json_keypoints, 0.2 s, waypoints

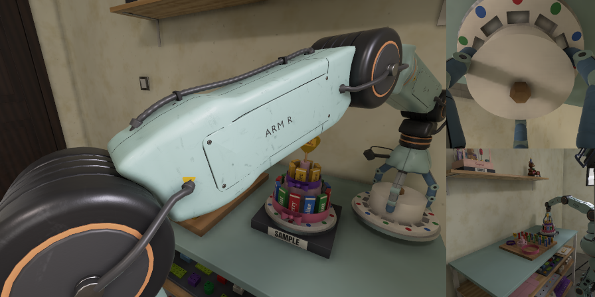R 621 -286 952, 0 0 -100, 97 -26 -1, 113, tips 0 -65 148, 56 32 148, -55 32 148. Base. Camera -73 -179 1286, 78 52 -34, 55 -83 0
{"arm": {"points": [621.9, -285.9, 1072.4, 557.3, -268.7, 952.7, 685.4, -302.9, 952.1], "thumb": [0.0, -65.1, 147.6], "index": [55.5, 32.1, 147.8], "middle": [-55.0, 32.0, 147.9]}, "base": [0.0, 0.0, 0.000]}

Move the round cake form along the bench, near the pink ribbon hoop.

{"arm": {"points": [620.6, -285.6, 1077.4, 563.1, -270.3, 957.8, 676.7, -300.6, 957.0], "thumb": [0.0, -53.0, 148.7], "index": [35.5, 21.1, 147.8], "middle": [-36.0, 21.0, 147.9]}}
